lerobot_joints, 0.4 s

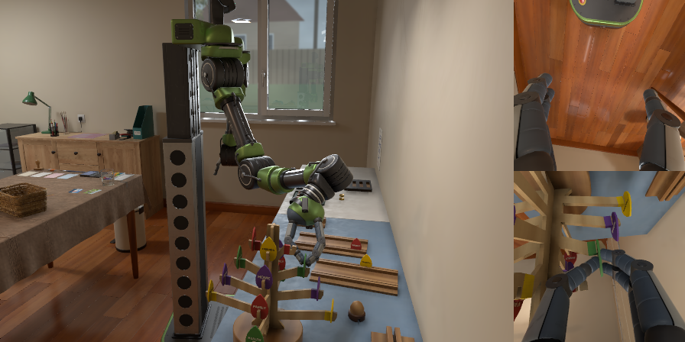R joints 51 28 80 -56 -104 -44, 342 -795 995, -5 -69 -73, 99 -11 5, 0, tips 0 -6 144, 12 8 146, -12 7 146. L joints 88 -27 133 -41 -103 -99, 17 421 887, 0 0 -100, -100 0 0, 126, tips 0 75 145, 12 -74 147, -12 -74 147. Torso joints 665. Base. Camera 273 -1616 1404, -5 97 -24, 100 5 0
{"right_j1.pos": 51.5, "right_j2.pos": 28.1, "right_j3.pos": 79.6, "right_j4.pos": -56.3, "right_j5.pos": -103.8, "right_j6.pos": -44.1, "right_grip.pos": 0, "right_thumb_x.pos": 0.0, "right_thumb_y.pos": -5.6, "right_thumb_z.pos": 144.4, "right_index_x.pos": 11.5, "right_index_y.pos": 7.6, "right_index_z.pos": 146.3, "right_middle_x.pos": -11.5, "right_middle_y.pos": 7.3, "right_middle_z.pos": 146.4, "left_j1.pos": 88.0, "left_j2.pos": -27.3, "left_j3.pos": 132.6, "left_j4.pos": -41.3, "left_j5.pos": -102.9, "left_j6.pos": -98.5, "left_grip.pos": 100, "left_thumb_x.pos": 0.0, "left_thumb_y.pos": 75.2, "left_thumb_z.pos": 145.4, "left_index_x.pos": 11.5, "left_index_y.pos": -74.1, "left_index_z.pos": 146.5, "left_middle_x.pos": -11.5, "left_middle_y.pos": -74.1, "left_middle_z.pos": 146.5, "t1.pos": 664.8, "forward.pos": 0.0, "left.pos": 0.0, "turn_left.pos": 0.0}

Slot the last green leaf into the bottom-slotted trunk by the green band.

{"right_j1.pos": 51.5, "right_j2.pos": 28.1, "right_j3.pos": 79.1, "right_j4.pos": -56.2, "right_j5.pos": -103.6, "right_j6.pos": -43.7, "right_grip.pos": 0, "right_thumb_x.pos": 0.0, "right_thumb_y.pos": 9.3, "right_thumb_z.pos": 136.4, "right_index_x.pos": 11.5, "right_index_y.pos": -7.5, "right_index_z.pos": 138.8, "right_middle_x.pos": -11.5, "right_middle_y.pos": -7.8, "right_middle_z.pos": 138.6, "left_j1.pos": 88.0, "left_j2.pos": -27.3, "left_j3.pos": 132.6, "left_j4.pos": -41.3, "left_j5.pos": -102.9, "left_j6.pos": -98.6, "left_grip.pos": 100, "left_thumb_x.pos": 0.0, "left_thumb_y.pos": 75.2, "left_thumb_z.pos": 145.4, "left_index_x.pos": 11.5, "left_index_y.pos": -74.1, "left_index_z.pos": 146.5, "left_middle_x.pos": -11.5, "left_middle_y.pos": -74.1, "left_middle_z.pos": 146.5, "t1.pos": 664.7, "forward.pos": 0.0, "left.pos": 0.0, "turn_left.pos": 0.0}
